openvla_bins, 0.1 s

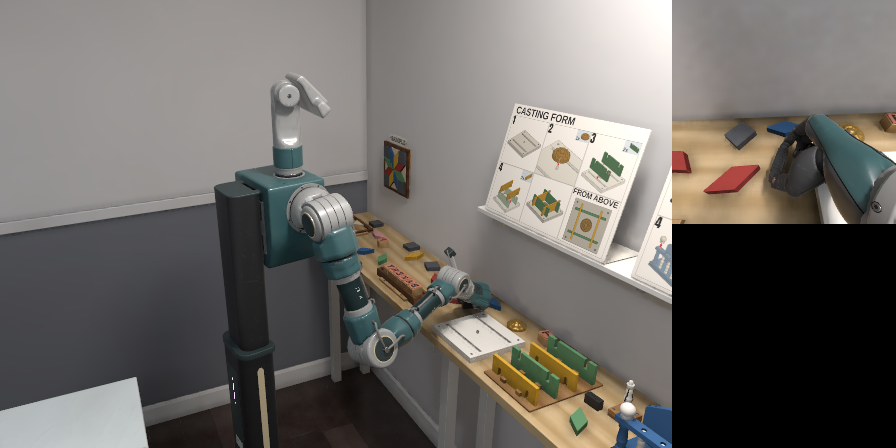R 415 236 1732, -5 50 86, 99 -6 10, 23, tips 15 19 124, 15 69 125, 6 43 72, -10 40 64, -21 39 58. Base. Camera 882, -2 -93 -36

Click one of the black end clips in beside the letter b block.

128 127 128 128 128 128 20 128 128 128 128 128 128 128 128 127 128 128 127 128 128 127 128 128 128
